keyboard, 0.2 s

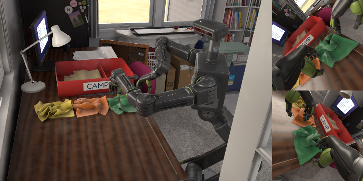R 86 829 1618, -3 100 2, -89 -3 45, 45, tips 15 17 124, 21 77 125, 4 77 125, -13 77 122, -28 79 110. L -72 822 1528, 0 100 4, 16 4 -99, 50, tips 15 -14 125, 21 -79 126, 4 -79 126, -12 -79 122, -28 -82 110. Base. Camera 956, 2 45 89, 100 -5 0

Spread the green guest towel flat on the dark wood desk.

R> d1 f37 s5 x1
